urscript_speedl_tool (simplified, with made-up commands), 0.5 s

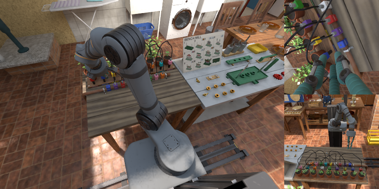R -235 542 551, -5 87 50, 52 45 -72, 21. Base. Head -17 54. Camera 790, 0 81 59, 100 0 0

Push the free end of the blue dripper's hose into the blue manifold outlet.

speedl(in_tool([0.144, 0.159, 0.029, -0.94, -0.01, -0.48]), a=5)
rq_move(214)
set_base([0.000, 0.000, 0.000])
set_head([0.00, 0.00])
